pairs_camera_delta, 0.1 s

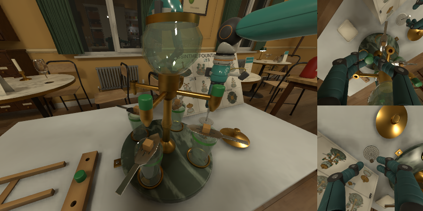R 215 -14 432, 0 87 50, -44 45 -78, 30, tips 0 -24 145, 12 23 147, -12 23 147. L 12 -121 316, -3 86 51, 90 24 -37, 11, tips 0 14 144, 12 -14 146, -12 -14 146. Base. Head 1 30. Camera 301, 0 -87 -50

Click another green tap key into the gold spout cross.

R: position x=+0 y=+0 z=+0 grip=+1 thumb thumb_x=+0 thumb_y=+0 thumb_z=+0 index index_x=+0 index_y=+0 index_z=+0 middle middle_x=+0 middle_y=+0 middle_z=+0 | L: position x=+37 y=-5 z=-11 rotation rx=+0.4 ry=-0.3 rz=-0.2 grip=-11 thumb thumb_x=+0 thumb_y=-10 thumb_z=-4 index index_x=+0 index_y=+7 index_z=-3 middle middle_x=+0 middle_y=+9 middle_z=-4 | base forward=+0 left=+0 turn_left=+0.0 | head pan=+0.2 tilt=+0.0
